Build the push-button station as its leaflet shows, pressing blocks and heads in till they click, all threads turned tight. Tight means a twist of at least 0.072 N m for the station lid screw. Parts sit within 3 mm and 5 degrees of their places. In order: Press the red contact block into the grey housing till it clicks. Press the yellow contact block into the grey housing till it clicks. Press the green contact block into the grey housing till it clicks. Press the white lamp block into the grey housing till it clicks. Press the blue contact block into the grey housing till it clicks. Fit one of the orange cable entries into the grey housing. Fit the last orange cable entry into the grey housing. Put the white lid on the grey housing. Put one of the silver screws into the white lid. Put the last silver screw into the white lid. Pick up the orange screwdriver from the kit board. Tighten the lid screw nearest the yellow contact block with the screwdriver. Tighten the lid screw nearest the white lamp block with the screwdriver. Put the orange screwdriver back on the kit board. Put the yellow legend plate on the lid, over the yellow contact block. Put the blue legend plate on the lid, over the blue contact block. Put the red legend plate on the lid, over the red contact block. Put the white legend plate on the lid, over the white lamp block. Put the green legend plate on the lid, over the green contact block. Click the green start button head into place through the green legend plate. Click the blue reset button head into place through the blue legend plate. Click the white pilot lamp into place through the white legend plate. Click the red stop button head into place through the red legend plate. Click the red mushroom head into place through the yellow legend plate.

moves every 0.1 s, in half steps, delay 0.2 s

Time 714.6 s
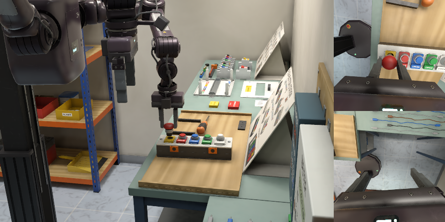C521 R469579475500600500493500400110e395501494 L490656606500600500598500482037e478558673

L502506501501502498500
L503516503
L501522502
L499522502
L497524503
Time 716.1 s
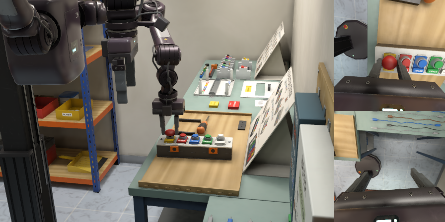C521 R470579474500600500493500400110e395501494 L491662605501600500598499481037e478562671

hold
hold
L499496502
hold
L499504502
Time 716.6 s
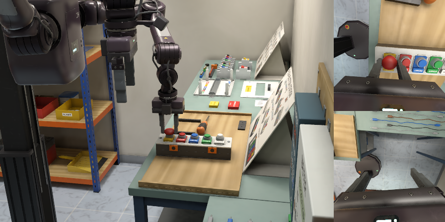C521 R469579475500600500493500400110e395501494 L491661605500600500598500481037e478562672

L499508502500500500510
L497506503500500500508
hold
hold
hold
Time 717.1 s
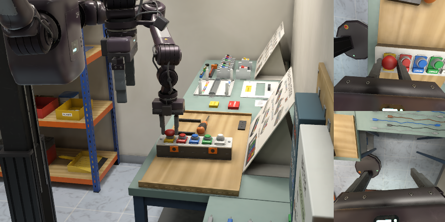C521 R469579475500600500493500400110e395501494 L491662605501600500598499481037e478562671

hold
L498496501
L498480501
L498462501500500500514
L489442503e500464506
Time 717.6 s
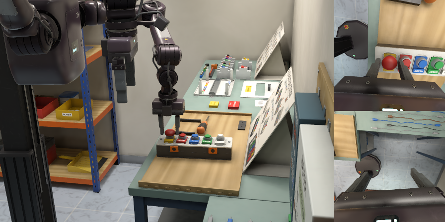C521 R469579475500600500493500400110e395501494 L491661605500600500598500481045e478562672

L478428504e498444506
L455432504e496426505
L434448506e494434500
L436464506e494460505
L455476506e496478499
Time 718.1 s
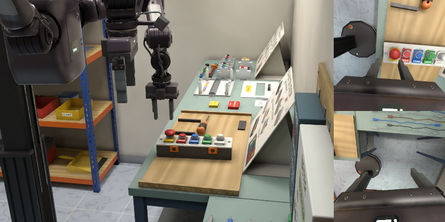C521 R469579475500600500493500400110e395501494 L482645606501600500598499481045e477547674

L478488504e499486498
L493498502e500494500
hold
hold
hold
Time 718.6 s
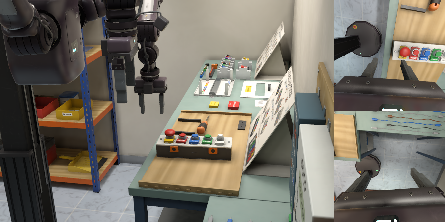C521 R469579475500600500493500400110e395501494 L476642606500600500598500481059e476543674

hold
hold
R497498503
hold
hold
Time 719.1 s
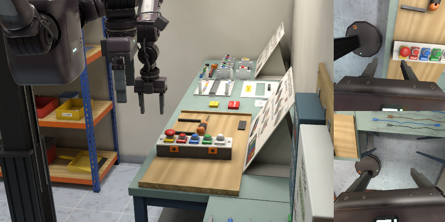C521 R469579475500600500493500400110e395501494 L476642606500600500598500481059e476543674

hold
hold
hold
hold
hold
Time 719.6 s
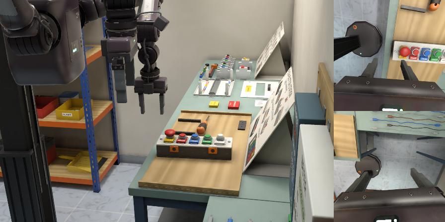C521 R469579475500600500493500400110e395501494 L476642606500600500598500481059e476543674

done
